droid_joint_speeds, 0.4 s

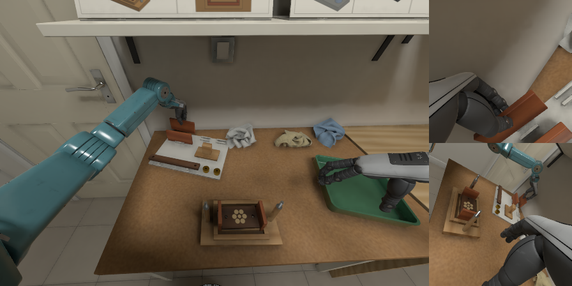R joints 80 82 -54 126 108 -67 -22, 413 -265 192, 0 0 -100, 42 91 0, 96, tips 15 -12 123, 21 106 124, 4 106 125. L joints 79 26 -44 58 43 -69 14, 735 274 104, 0 0 -100, -100 7 0, 5, tips 15 -36 124, 22 -55 126, 4 -56 125. Torso joints 201. Base. Head 11 43. Camera 196 15 499, 72 13 -68, 18 -98 0

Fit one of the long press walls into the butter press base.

[0.00, 0.00, 0.00, 0.00, 0.00, 0.00, 0.00, 0.00, 0.000, 0.000, 0.000, 0.000, 0.000, 0.000, 0.000, 0.000, 0.000, 0.01, 0.26, 0.00, 0.60, 0.11, -0.36, 0.25, 1.00, 0.000, 0.000, 0.000, 0.000, 0.000, 0.000, 0.000, 0.000, 0.000, -0.001, 0.000, 0.000, 0.000, 0.00, 0.00]
